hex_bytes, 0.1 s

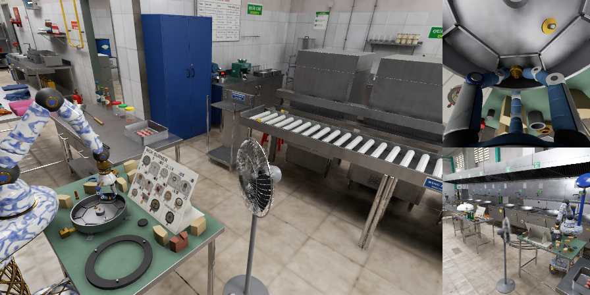R -564 834 1084, 1 100 0, -85 0 53, 20, tips 0 -20 146, 17 11 146, -12 7 143. Base. Camera 880, 1 44 90, 100 -3 0

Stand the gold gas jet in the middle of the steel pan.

8018007DB800800800F6A800800800800800800800800800800800800
